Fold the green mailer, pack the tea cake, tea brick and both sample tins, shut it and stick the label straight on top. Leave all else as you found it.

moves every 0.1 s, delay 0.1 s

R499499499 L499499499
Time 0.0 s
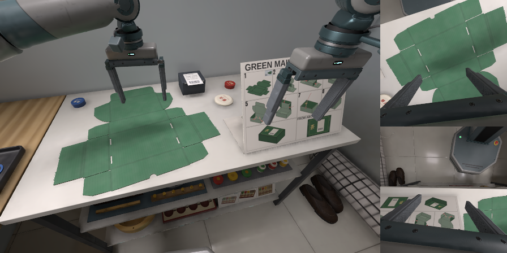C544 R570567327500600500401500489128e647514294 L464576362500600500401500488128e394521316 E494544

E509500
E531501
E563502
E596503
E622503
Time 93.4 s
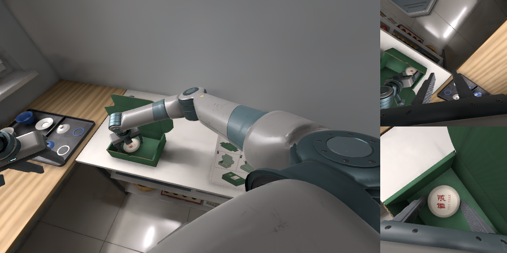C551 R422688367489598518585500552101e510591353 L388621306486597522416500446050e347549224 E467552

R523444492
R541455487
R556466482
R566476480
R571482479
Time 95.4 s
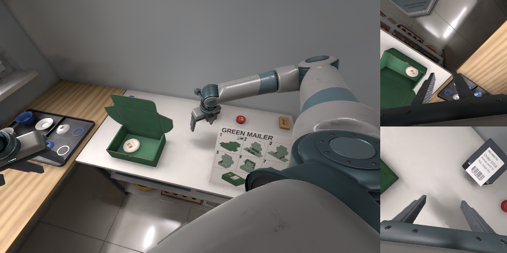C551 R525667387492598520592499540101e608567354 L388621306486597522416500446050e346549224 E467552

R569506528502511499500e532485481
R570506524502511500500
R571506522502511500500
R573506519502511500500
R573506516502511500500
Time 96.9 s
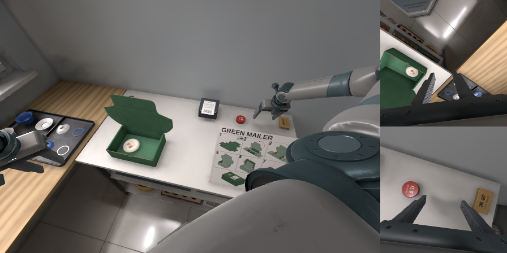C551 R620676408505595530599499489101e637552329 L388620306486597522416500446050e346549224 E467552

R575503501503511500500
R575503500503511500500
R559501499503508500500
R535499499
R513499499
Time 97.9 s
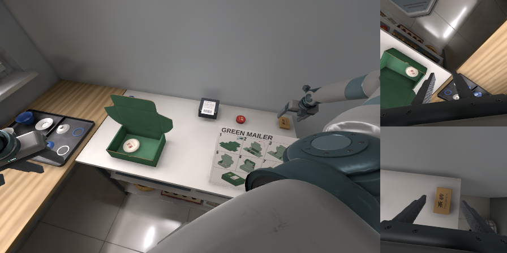C551 R652678408509594533596500474101e638553327 L388621306486597522416500446050e345549224 E467552

R499498497
R498498497
hold
hold
hold
R500515501500500500485
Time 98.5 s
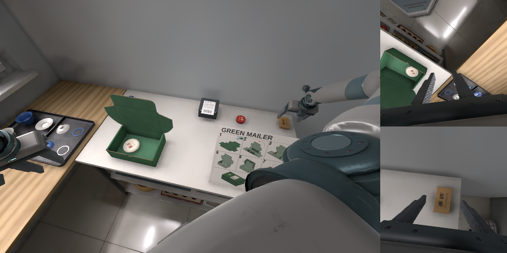C551 R651678408509594533597500474101e638552327 L388620306486597522416500446050e346549224 E467552

R501530503
R500535503
R501527502e485522515
R501514499
R500504499
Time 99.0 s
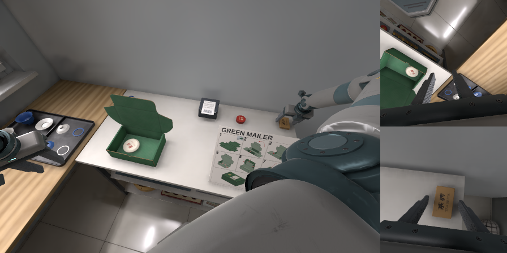C551 R652689409509594533597500474086e633561333 L388621306486597522416500446050e345549224 E467552

hold
hold
hold
R500499499500501500461
hold
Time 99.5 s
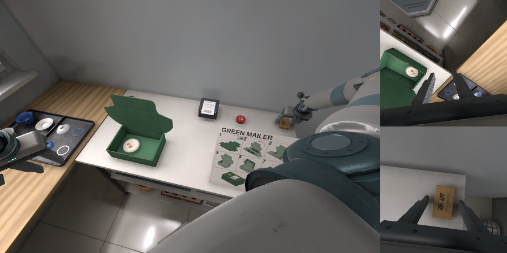C551 R652690409509594533596500474086e633561333 L388620306486597522416500446050e346549224 E467552

hold
hold
R498496499
R487489500
R474480501
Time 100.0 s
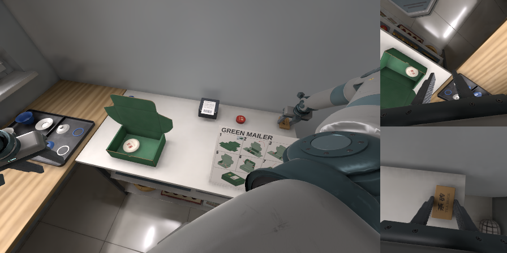C551 R651690409509594533596500473055e633560333 L388620306486597522416500446050e345549224 E467552

R461473502
R447471503
R436473504
R430475505
R428476506
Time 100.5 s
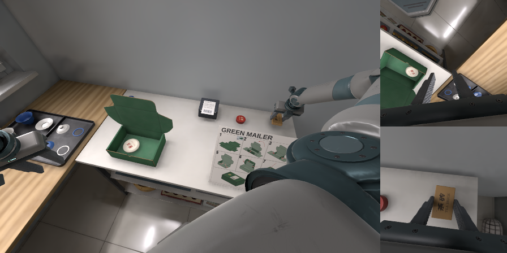C551 R631680411510594533596500473055e636554331 L388620306486597522416500446050e346549224 E467552

R427477505
R426477505500499500500
R427478504500497500500
R427478504499494500500
R426478502497487500500e480504522
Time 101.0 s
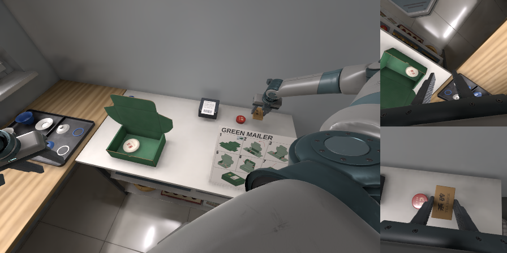C551 R599670413509594533597499475055e631556336 L388620306486597522416500446050e346549224 E467552

R425477500496480500500
R425477497496476500500
R426478491495475500500
R427478486496476500500
R428478480497476500500
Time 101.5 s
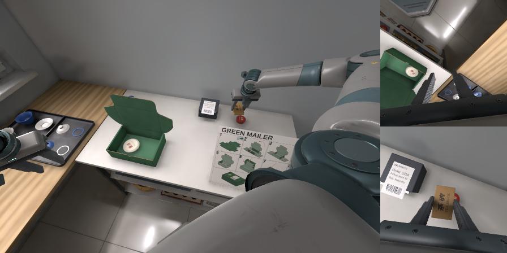C551 R567661412500596528600498505055e623557344 L388620306486597522416500446050e346549224 E467552

R429479473497477500500
R433480465498477500500e479500517
R437480458498478501500e481498515
R443482450498478501500
R450484443498478501500
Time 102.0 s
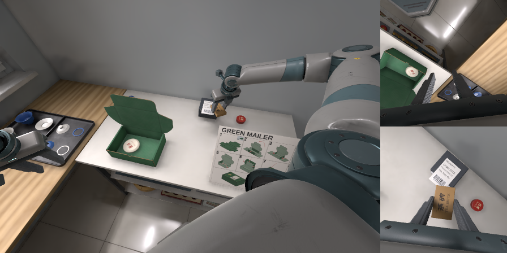C551 R537653399491597524592499539055e615557351 L388620306486597522416500446050e346549224 E467552

R456487437499477501500
R461489433499477502500
R463492432499476502500
R459495434500474503500
R452499440501474503500e469510518
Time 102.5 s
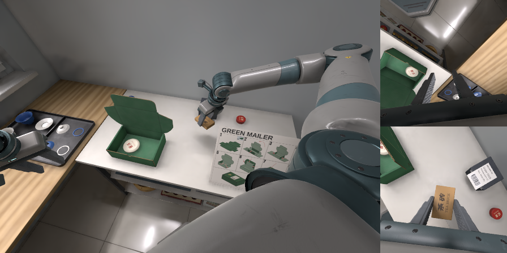C551 R518648372482597518573501569055e611559354 L388621306486597522416500446050e346549224 E467552

R443504449501475503500e456514524
R436508459501476503500e444516527
R431512470502477503500e437519526
R428515480502478504500e434518523
R427517490502480504500
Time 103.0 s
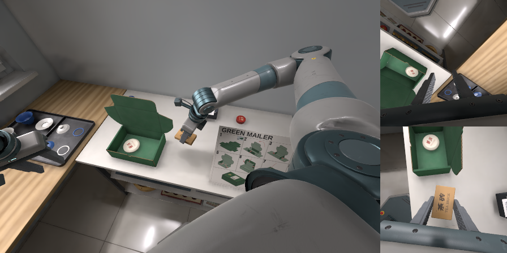C551 R492651353472595512542501591055e587566365 L388621306486597522416500446050e346549224 E467552

R428518497502483503500
R428519504502489503500
R429520509502494502500
R429521513
R437519514
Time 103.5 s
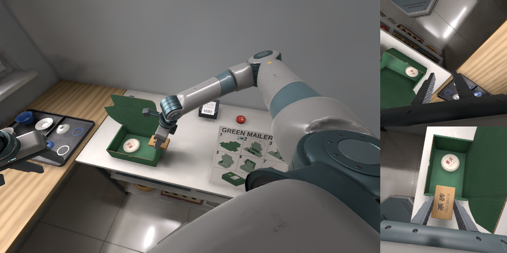C551 R460660354468594508523500597055e558573369 L388620306486597522416500446050e346549224 E467552

R459512510
R482505506
hold
hold
hold
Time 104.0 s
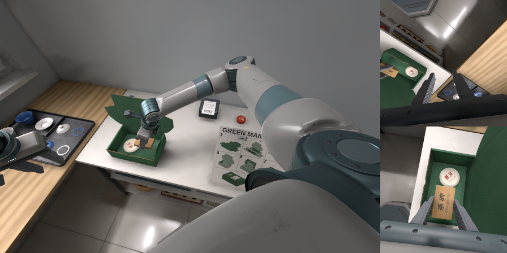C551 R446665357467594508523500597055e548575369 L388620306486597522416500446050e347549224 E467552

hold
hold
R501499501
R502499501
hold
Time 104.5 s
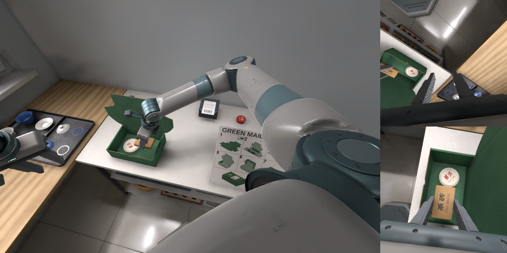C551 R447665357467594508523500597055e548575369 L388620306486597522416500446050e347549224 E467552

hold
hold
R501520499
R501540499
R501557499
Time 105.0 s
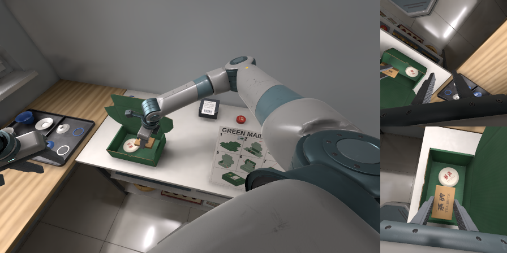C551 R447669358467594508523500597055e547579368 L388620306486597522416500446050e346549224 E467552

R501557500
R501545500
R501529499
R502514499
hold
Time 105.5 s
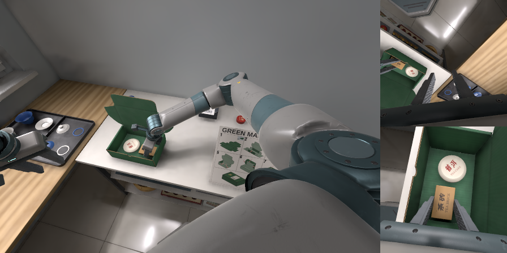C551 R447689358467594508523500597055e545589364 L388620306486597522416500446050e346549224 E467552

R501500499
hold
hold
R501500500500500500534
hold
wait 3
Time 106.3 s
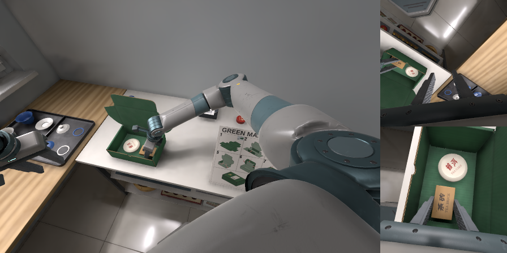C551 R447689358467594508523500597055e545589364 L388620306486597522416500446050e346549224 E467552

hold
hold
hold
R500486499
R500462499
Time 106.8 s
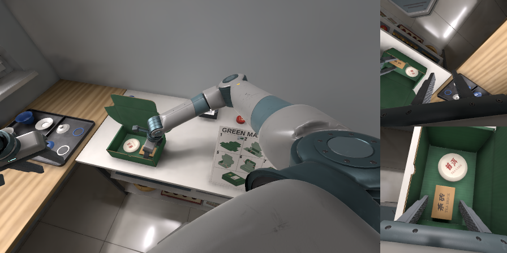C551 R447689358467594508523500597089e545589364 L388620306486597522416500446050e346549224 E467552

R506442497
R517436492
R532442486
R546451480
R556460480
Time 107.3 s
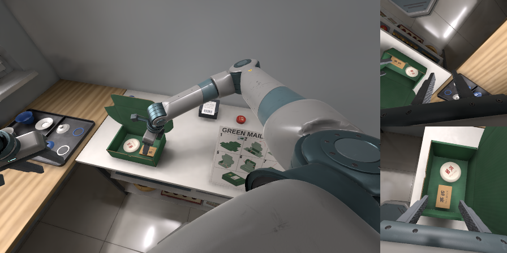C551 R456664354466594509524499597089e557575369 L388620306486597522416500446050e347549224 E467552

R562466483
R565471493
R567475506
R568480517
R567484526
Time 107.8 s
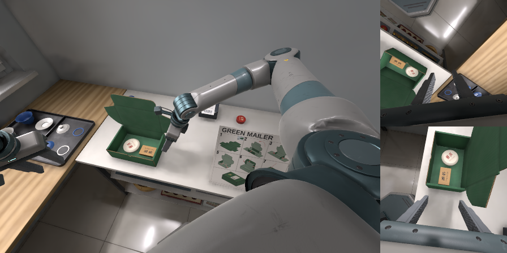C551 R483652353466594509523499597089e585565366 L388620306486597522416500446050e346549224 E467552

R565488532
R563490536
R560492539499505499500
R558493541497512498500
R556495541496520497500
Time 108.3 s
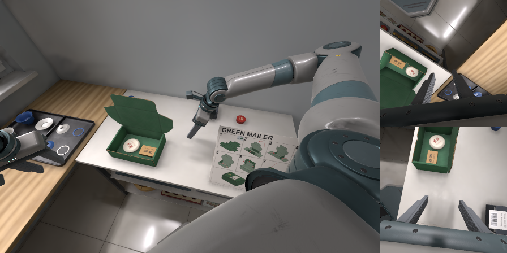C551 R510648369468594509529501596089e612556353 L388620306486597522416500446050e346549224 E467552

R557498542495526496500
R557502541494530495500
R557505540494533495500e515494488
R557509538495534495500e511494491
R557514537496533495500
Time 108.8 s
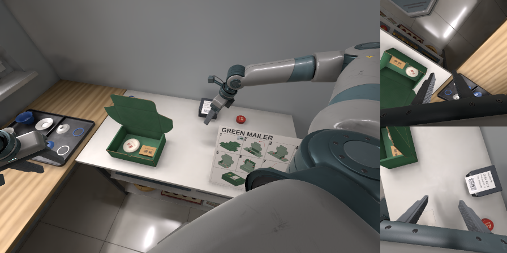C551 R535649387478597512567506574089e622553346 L388621306486597522416500446050e346549224 E467552

R558518536497532496500
R558522535498532496500
R557525533499533496500
R556528531500534496500
R555531528501534497500
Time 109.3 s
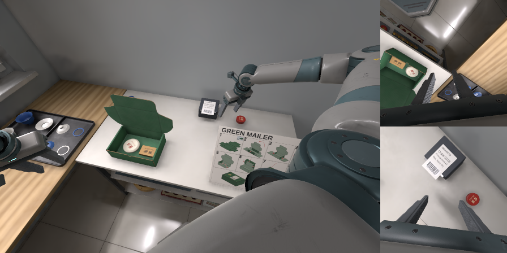C551 R560660403491598515595504532089e625555343 L388621306486597522416500446050e346549224 E467552

R554533526502534497500
R553536524502534497500
R551538523503534497500
R541532518503527498500
R525519510503516498500e491506507
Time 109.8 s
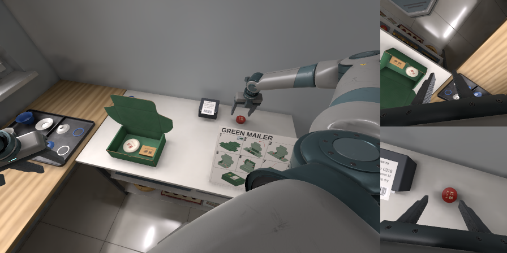C551 R583676414503598519598501482089e622560345 L388621306486597522416500446050e346549224 E467552

hold
hold
hold
R499498499500500500500
hold
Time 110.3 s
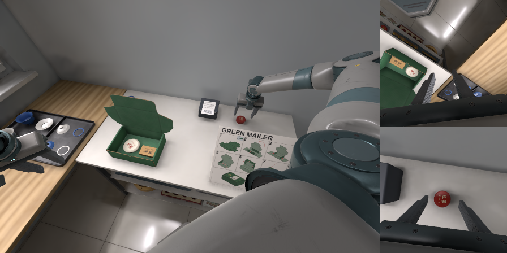C551 R585678415505598520597500476089e621560346 L388621306486597522416500446050e346549224 E467552

hold
hold
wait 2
R499498498
R499498497
hold
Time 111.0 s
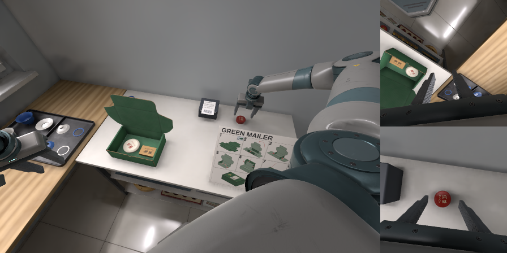C551 R585678415505598520597500476089e621560346 L388621306486597522416500446050e346549224 E467552

hold
hold
R499516500
R498532501
R498537501
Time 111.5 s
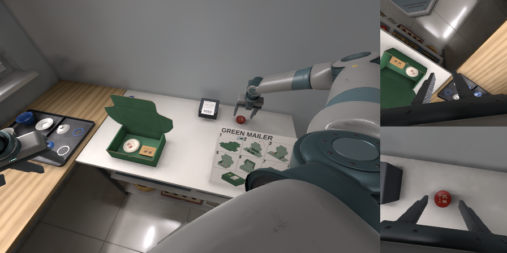C551 R585683415505598520597500476089e619562347 L388621306486597522416500446050e346549224 E467552

R499528501
R500514499
R500505498
hold
hold
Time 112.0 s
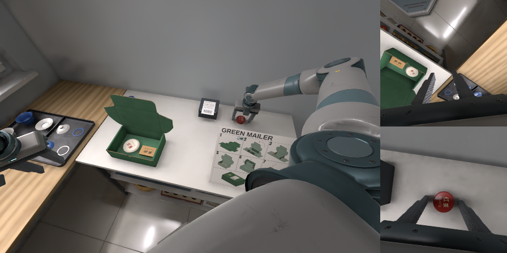C551 R585690415505598520597500476089e615566349 L388621306486597522416500446050e346549224 E467552

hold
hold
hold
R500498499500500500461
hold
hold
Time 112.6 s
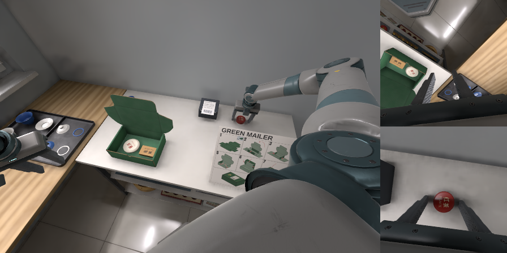C551 R585690415505598520597500476065e615566349 L388621306486597522416500446050e346549224 E467552

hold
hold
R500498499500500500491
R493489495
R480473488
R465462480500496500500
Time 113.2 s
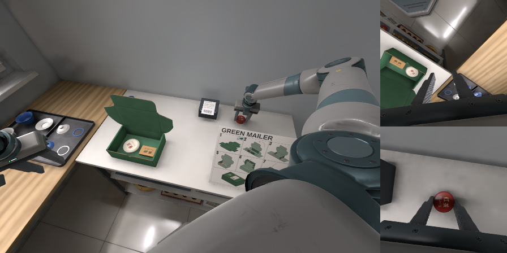C551 R582687414505598520597500476057e616564348 L388621306486597522416500446050e346549224 E467552

R453460474500491500500
R445464470499486500500
R442468468498483500500e496491505
R441470467498481500500e492492508
R441470467498480500500
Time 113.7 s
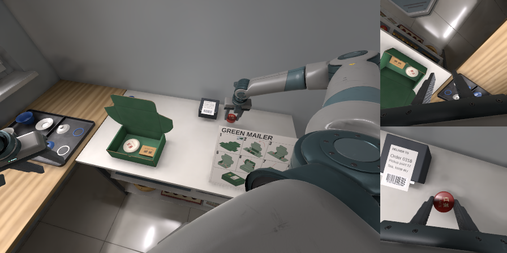C551 R559672402501598520600500496056e618559348 L388621306486597522416500446050e346549224 E467552

R441471466498479500500
R441472466499479500500
R440474464499480500500
R440477463499482500500
R440479462499483501500e470498520
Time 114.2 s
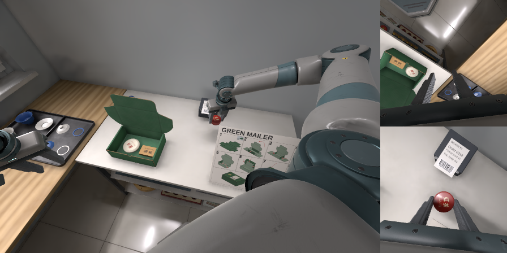C551 R533660387496598518596499527056e611558354 L388620306486597522416500446050e346549224 E467552

R441481460500482501500
R442484458500481501500
R442487456500480501500
R442491456500480501500
R441495457501479501500
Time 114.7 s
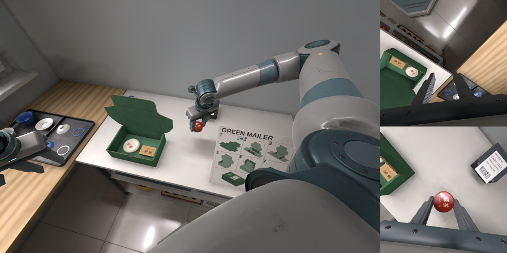C551 R508654369490598516585500553056e595560363 L388621306486597522416500446050e346549224 E467552

R439500460501480501500
R437504465501482501500e435510518
R434507473501486501500
R432510481
R431513489
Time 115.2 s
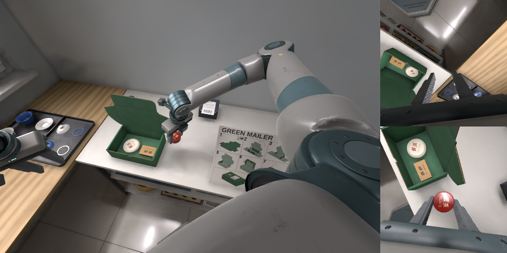C551 R480656356485598514570500572056e567564370 L388621306486597522416500446050e346549224 E467552

R431515495
R432517502
R433519507
R446516508
R468509505
